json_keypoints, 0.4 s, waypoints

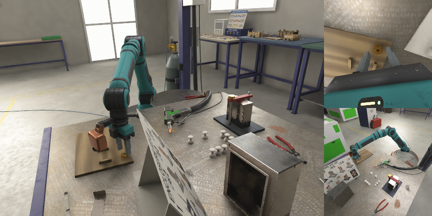R 942 -291 51, 0 0 -100, 87 50 0, 46. Camera 1716 -324 562, -88 24 -40, 28 96 -5
{"arm": {"points": [941.7, -290.8, 171.2, 913.5, -307.3, 51.1, 970.8, -274.1, 51.4]}}

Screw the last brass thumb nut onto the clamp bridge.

{"arm": {"points": [940.8, -290.7, 148.1, 912.9, -306.9, 27.8, 970.2, -273.7, 28.3]}}
